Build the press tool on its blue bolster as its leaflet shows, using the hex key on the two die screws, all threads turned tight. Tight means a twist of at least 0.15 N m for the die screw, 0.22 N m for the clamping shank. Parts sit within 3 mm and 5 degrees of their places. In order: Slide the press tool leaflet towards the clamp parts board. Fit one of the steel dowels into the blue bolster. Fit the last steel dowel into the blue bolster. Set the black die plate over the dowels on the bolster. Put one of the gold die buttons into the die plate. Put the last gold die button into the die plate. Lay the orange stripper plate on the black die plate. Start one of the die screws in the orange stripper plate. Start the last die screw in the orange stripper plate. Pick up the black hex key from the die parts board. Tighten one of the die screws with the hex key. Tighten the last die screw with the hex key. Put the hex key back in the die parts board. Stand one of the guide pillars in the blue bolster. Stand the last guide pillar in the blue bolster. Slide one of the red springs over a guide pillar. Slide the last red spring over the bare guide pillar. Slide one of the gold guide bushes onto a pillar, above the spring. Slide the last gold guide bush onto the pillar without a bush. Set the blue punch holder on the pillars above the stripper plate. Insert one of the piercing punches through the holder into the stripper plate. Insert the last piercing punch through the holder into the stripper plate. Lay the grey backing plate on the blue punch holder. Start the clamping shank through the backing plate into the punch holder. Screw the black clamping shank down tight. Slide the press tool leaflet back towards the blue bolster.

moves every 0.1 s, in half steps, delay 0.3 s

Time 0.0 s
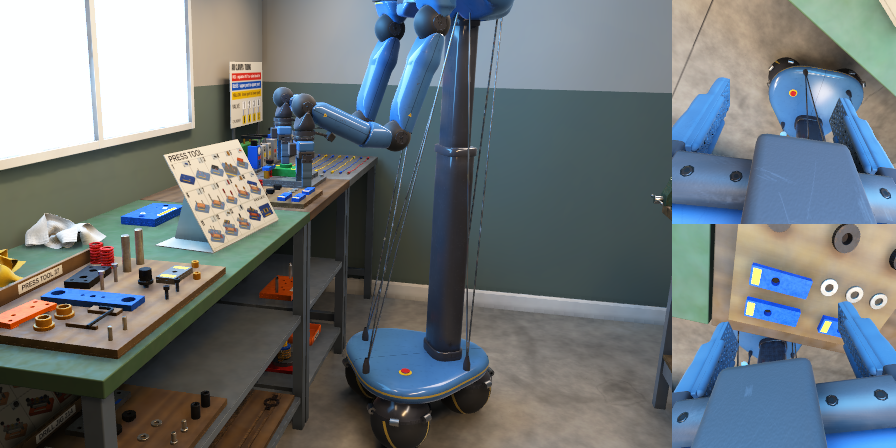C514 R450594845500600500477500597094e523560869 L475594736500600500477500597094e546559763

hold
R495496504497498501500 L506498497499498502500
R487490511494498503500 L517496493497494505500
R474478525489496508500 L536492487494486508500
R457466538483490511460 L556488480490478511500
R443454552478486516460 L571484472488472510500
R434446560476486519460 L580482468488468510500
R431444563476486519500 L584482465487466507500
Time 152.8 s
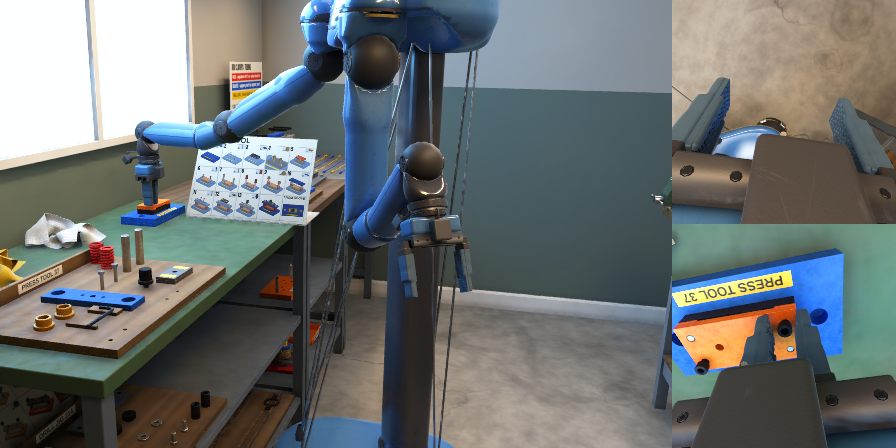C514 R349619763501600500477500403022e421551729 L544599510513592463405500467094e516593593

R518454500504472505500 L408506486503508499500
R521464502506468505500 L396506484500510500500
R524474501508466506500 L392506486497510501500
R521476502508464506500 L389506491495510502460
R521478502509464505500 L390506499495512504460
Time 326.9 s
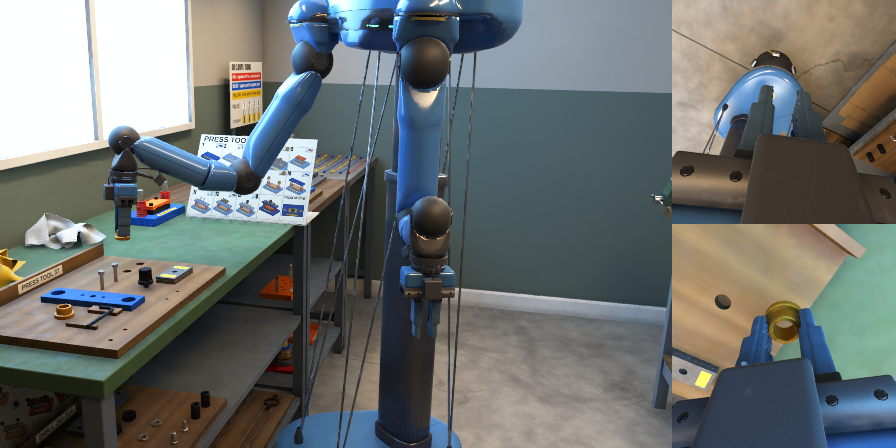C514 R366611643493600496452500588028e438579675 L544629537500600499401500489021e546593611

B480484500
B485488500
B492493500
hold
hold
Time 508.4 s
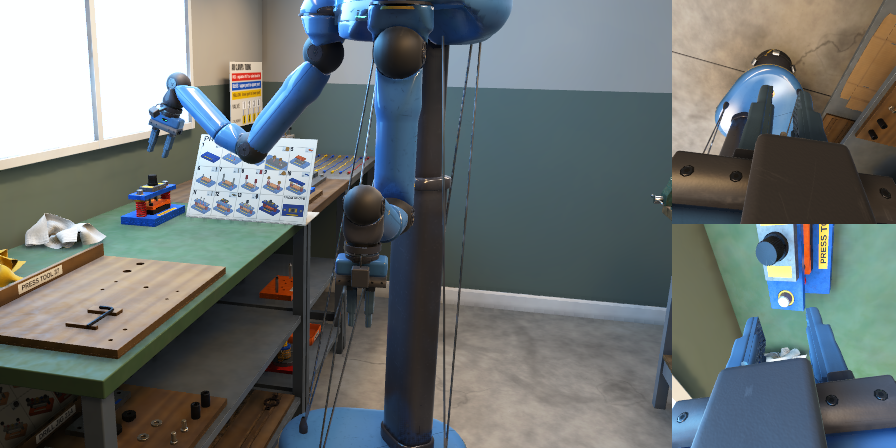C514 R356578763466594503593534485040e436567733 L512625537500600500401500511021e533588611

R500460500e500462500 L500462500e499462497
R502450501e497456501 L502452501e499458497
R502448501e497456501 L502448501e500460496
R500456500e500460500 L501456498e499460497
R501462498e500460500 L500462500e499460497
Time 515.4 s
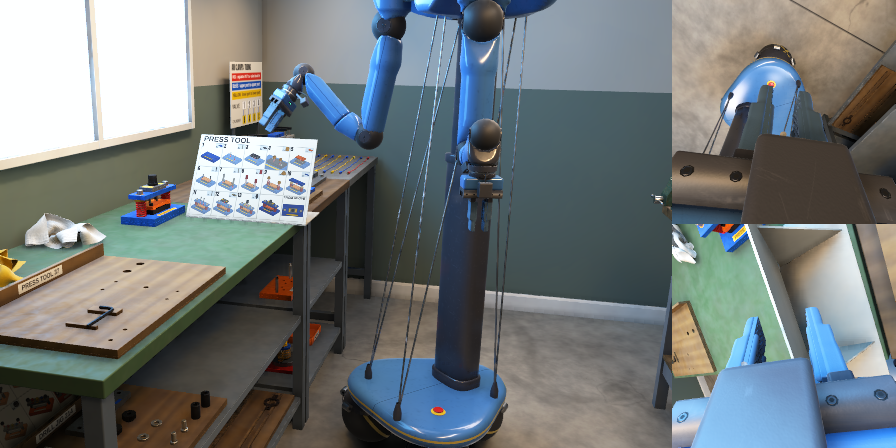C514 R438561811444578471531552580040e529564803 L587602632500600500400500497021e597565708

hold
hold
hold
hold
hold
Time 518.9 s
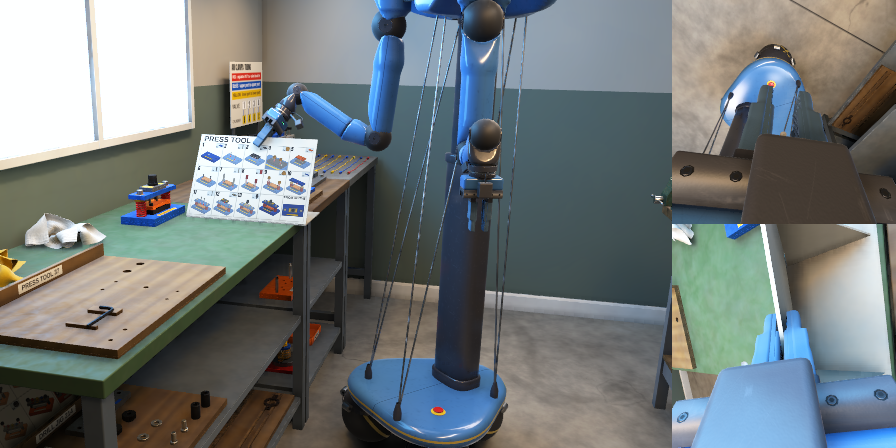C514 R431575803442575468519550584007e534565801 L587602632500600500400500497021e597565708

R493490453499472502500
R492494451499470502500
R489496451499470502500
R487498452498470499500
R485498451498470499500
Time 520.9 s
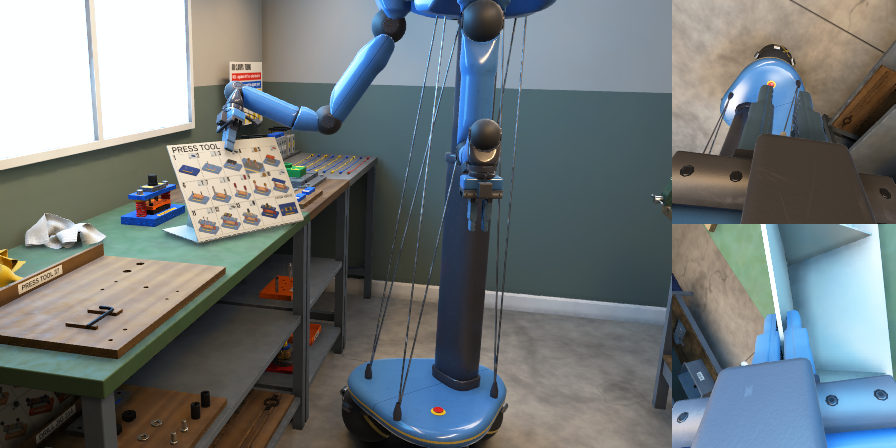C514 R413573754499575434435550557007e491550796 L587602632500600500400500497021e597565708

R470502457500474500500
R475504462500476500500
R484506474500484500500
R491508486500492500533
hold
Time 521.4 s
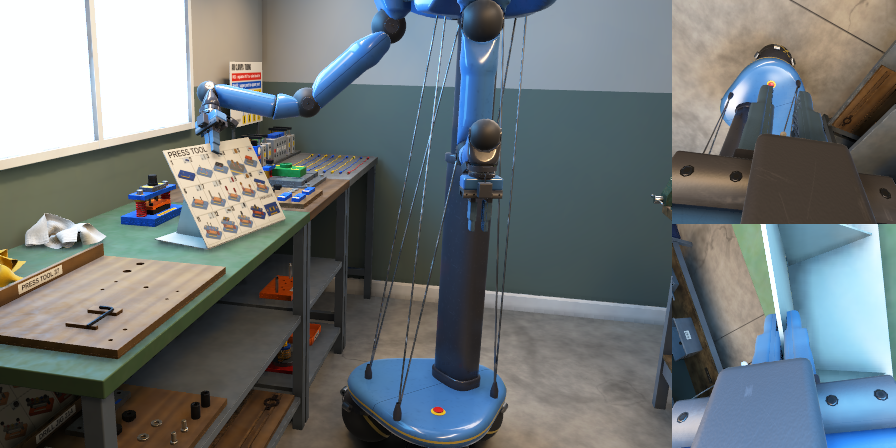C514 R404574740518575436421550537007e473534789 L587602632500600500400500497021e597565708

hold
hold
hold
hold
hold
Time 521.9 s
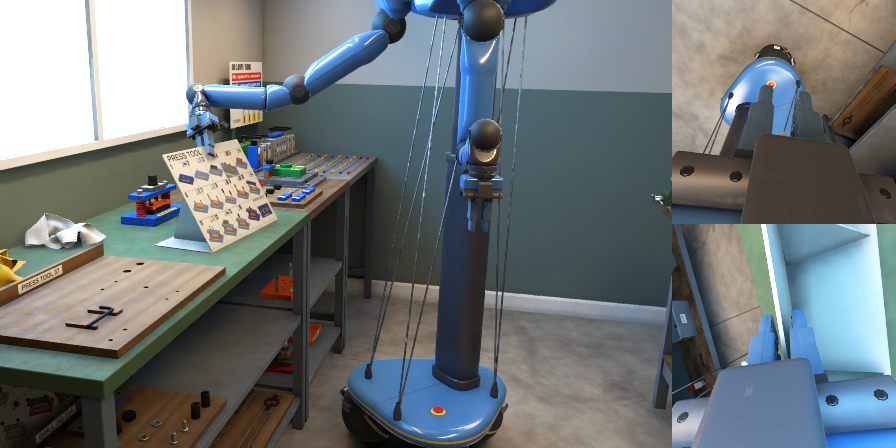C514 R402575736523575438419550530022e467526786 L587602632500600500400500497021e597565708

R500500500
hold
hold
R498492508
R494480515
R490466528
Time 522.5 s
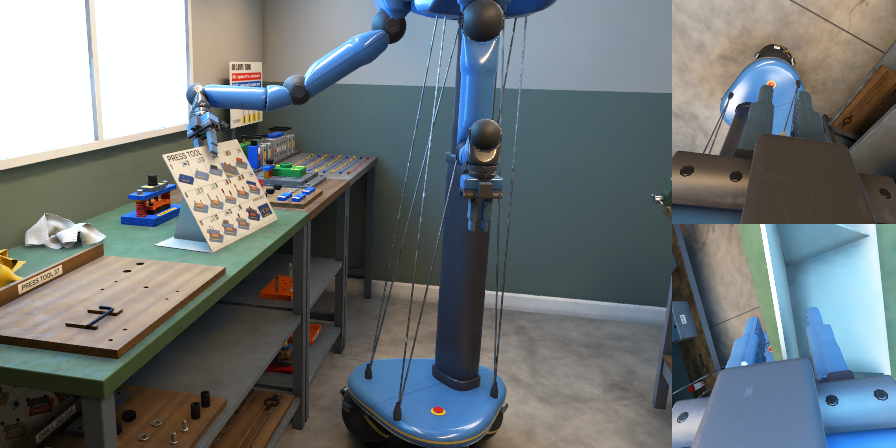C514 R402575736523575438419550530040e467526786 L587602632500600500400500497021e597565708

R487454538
R483444545498500504500
R487440547495498509500
R502446544494500515500
R522456536492500519520
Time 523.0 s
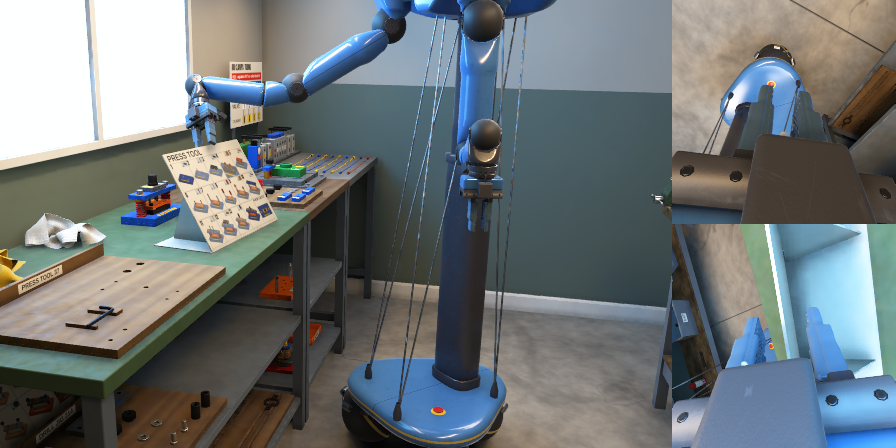C514 R399567743522575438418549530040e466525789 L587602632500600500400500497021e597565708

R546472524491500522500
R566486512490500528500
R582490507489498530500
R591488507490498528500
R588488508491500525500
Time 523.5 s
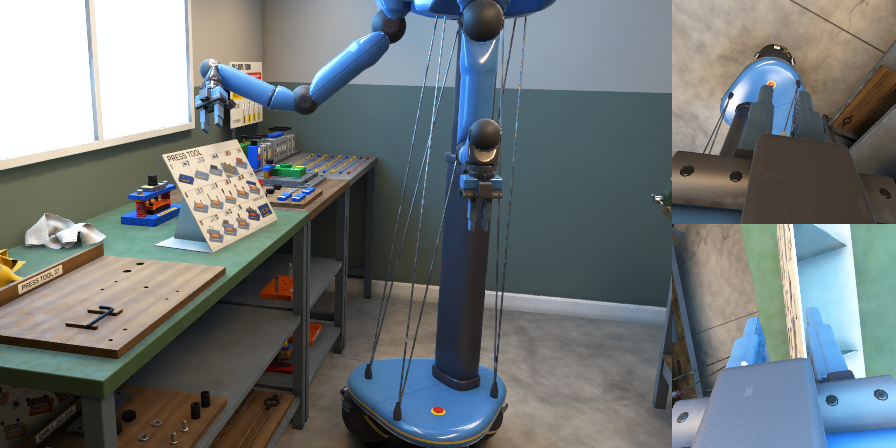C514 R404555753509574433411536527044e473535795 L587602632500600500400500497021e597565708

R578490507492500519500
R554494506494500511500
R532498503497498505500
R513500500
R503500499500500500500
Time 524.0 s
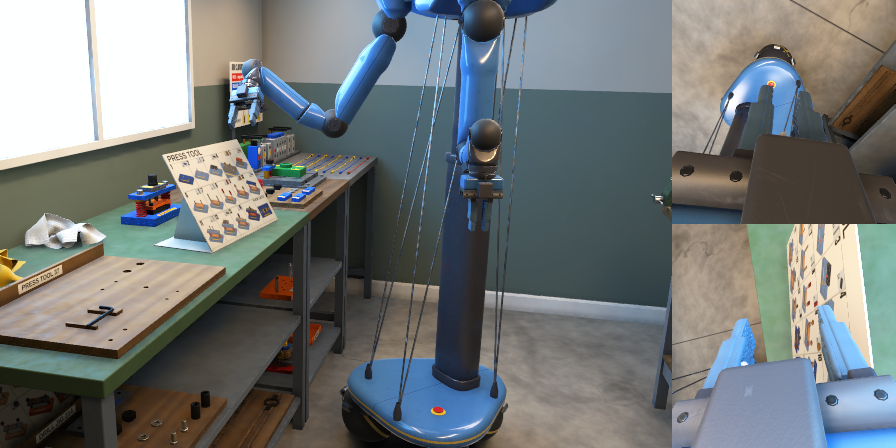C514 R427552755492569428405516525060e497554798 L587602632500600500400500497021e597565708

hold
hold
hold
hold
hold
R500500500
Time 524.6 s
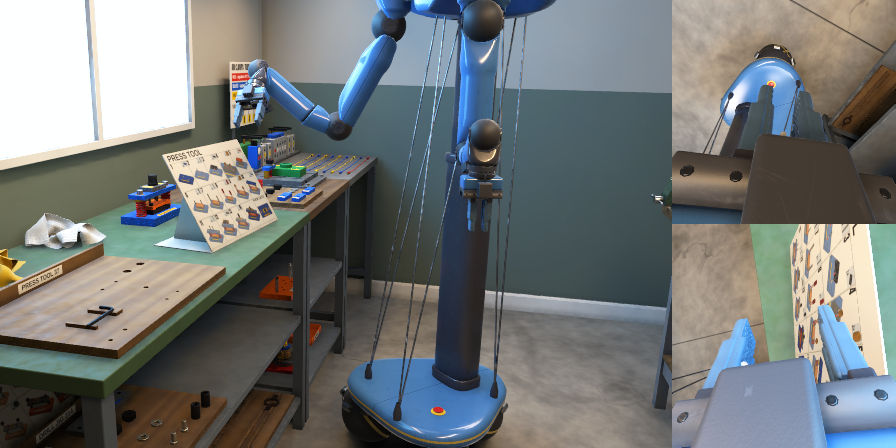C514 R429552755491568427404514525060e501556798 L587602632500600500400500497021e597565708

hold
hold
hold
hold
hold
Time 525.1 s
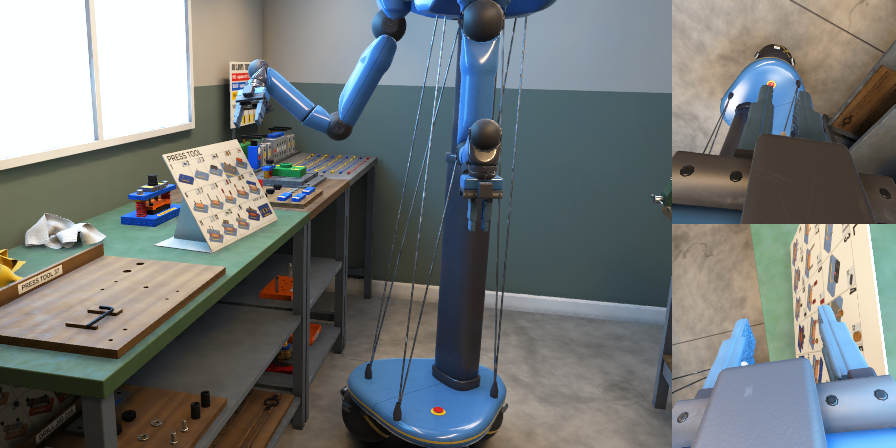C514 R429552755491568427404514525060e501556799 L587602632500600500400500497021e597565708

hold
hold
hold
hold
hold
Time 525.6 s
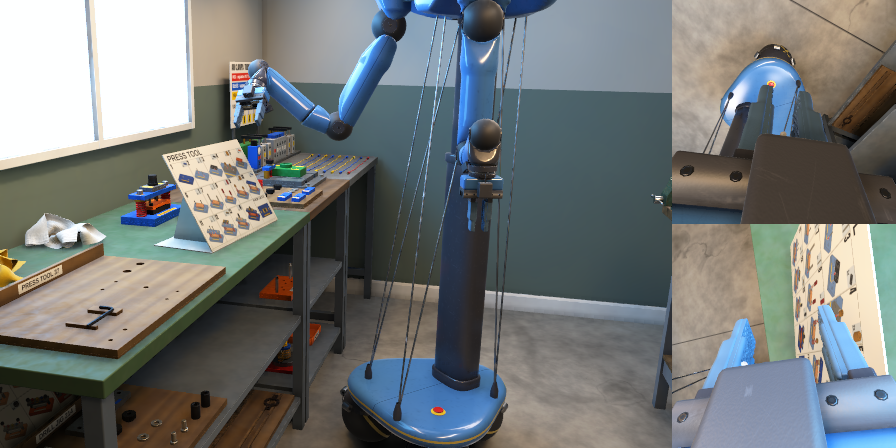C514 R429552755491568427404514525060e501556798 L587602632500600500400500497021e597565708

done
